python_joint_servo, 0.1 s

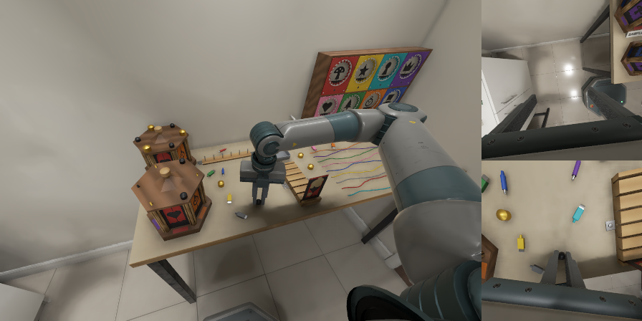R joints 88 44 -92 131 -94 88 -73, 453 -180 24, 0 0 -100, -34 -94 0, 17. L joints -7 118 19 101 119 -94 18, 458 536 295, 0 0 -100, 0 -100 0, 128. Torso joints 596. Base. Head -16 42. Camera 135 -22 527, 71 -20 -67, -27 -96 0
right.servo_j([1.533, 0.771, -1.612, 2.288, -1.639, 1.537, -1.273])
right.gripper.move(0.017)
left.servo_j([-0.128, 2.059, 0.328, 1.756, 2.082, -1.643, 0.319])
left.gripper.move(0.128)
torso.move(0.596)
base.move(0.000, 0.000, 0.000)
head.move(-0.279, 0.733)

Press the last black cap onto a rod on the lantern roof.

right.servo_j([1.609, 0.702, -1.557, 2.263, -1.526, 1.583, -1.231])
right.gripper.move(0.000)
left.servo_j([-0.128, 2.057, 0.327, 1.758, 2.080, -1.641, 0.319])
torso.move(0.597)
base.move(0.000, 0.000, 0.001)
